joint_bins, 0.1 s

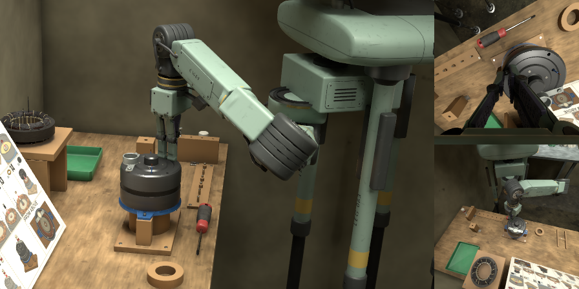R joints -64 105 54 130 54 106 153, 511 -29 180, 0 0 -100, 76 65 0, 8. Torso joints 599. Base. Camera 954 1372 768, -34 -87 -36, -94 34 6

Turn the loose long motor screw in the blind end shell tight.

121 138 131 127 124 119 100 30 127 128 128 128
